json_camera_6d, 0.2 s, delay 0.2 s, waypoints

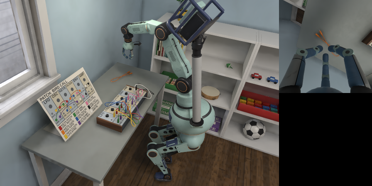R -85 -299 1862, 2 70 71, -45 64 -62, 18, tips 0 -17 146, 14 9 146, -14 9 147. Base. Camera 1787, 7 -81 -58
{"arm": {"position": [-0.085, -0.299, 1.862], "rotation": [0.895, 0.304, -0.327, -0.446, 0.642, -0.623], "gripper": 0.018, "thumb": [0.000, -0.017, 0.146], "index": [0.014, 0.009, 0.146], "middle": [-0.014, 0.009, 0.147]}, "base": [0.000, 0.000, 0.000]}

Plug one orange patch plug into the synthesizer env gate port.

{"arm": {"position": [-0.106, -0.312, 1.961], "rotation": [0.810, 0.390, -0.439, -0.583, 0.625, -0.520], "gripper": 0.018, "thumb": [0.000, -0.017, 0.146], "index": [0.015, 0.009, 0.146], "middle": [-0.015, 0.008, 0.147]}, "base": [0.000, 0.000, 0.000]}
